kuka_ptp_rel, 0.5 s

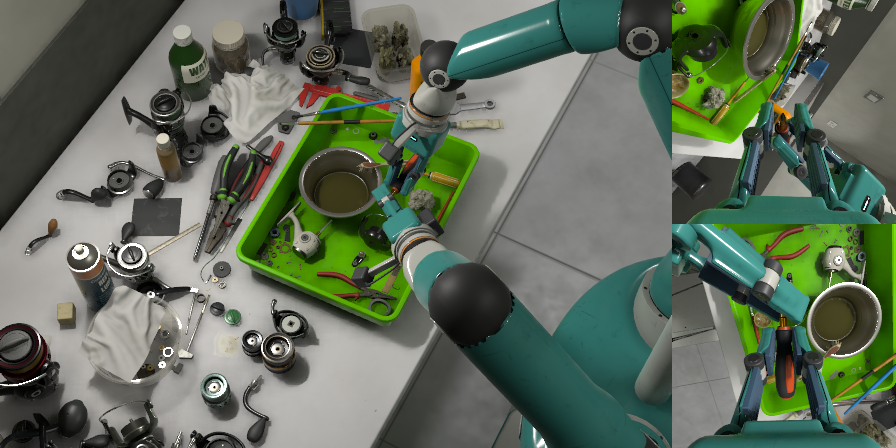R joints -7 32 98 -3 44 104, 533 -108 173, 12 32 -94, 99 -11 8, 17. L joints -20 42 126 -14 -41 -84, 537 -70 161, 67 -60 -44, 55 -1 84, 21. Torso joints 491. Camera 132 734 1658, 26 -42 -87, -87 -49 -3

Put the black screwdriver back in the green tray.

R: PTP_REL {A1 1.03, A2 -0.12, A3 -0.14, A4 -0.24, A5 0.09, A6 -0.96}
R: GRIP(0.5)
L: PTP_REL {A1 0.62, A2 -2.51, A3 2.79, A4 -0.47, A5 -0.15, A6 -0.23}
